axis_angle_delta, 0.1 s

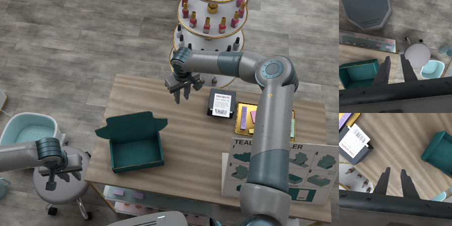R 683 -207 200, 0 0 -100, -30 95 0, 31. L 432 255 215, 0 0 -100, 5 100 0, 30. Base. Camera 34 -37 1339, 46 -8 -88, -20 -98 -1

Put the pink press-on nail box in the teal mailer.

right position: -0.8 -5.6 -0.4; rotation: -0.01 -0.26 -0.97 3.6; gripper: 7.1
left position: 0.0 0.1 0.0; rotation: -0.98 -0.07 0.16 0.1
base: 0.0 0.0 0.0
